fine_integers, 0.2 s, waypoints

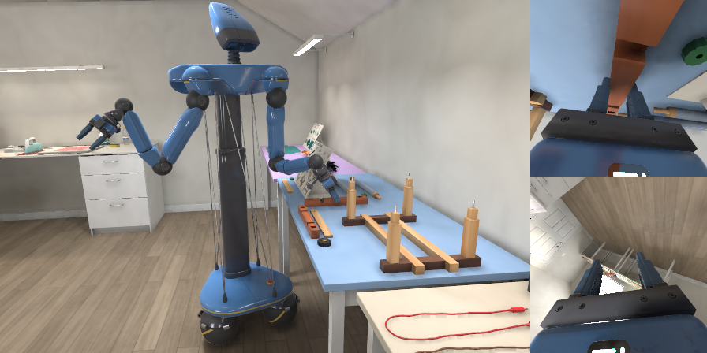R 167 -725 1207, 13 -75 -65, 44 63 -64, 60. L 415 381 856, 16 45 -88, -94 33 0, 32. Base. Camera 1793 -582 1371, -90 38 -23, 39 92 -3
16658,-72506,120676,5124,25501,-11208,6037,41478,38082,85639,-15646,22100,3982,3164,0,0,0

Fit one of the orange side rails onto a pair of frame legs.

16656,-72523,120659,5125,25501,-11204,6037,41487,38075,88416,-15644,22085,3976,2171,-3,-6,-4
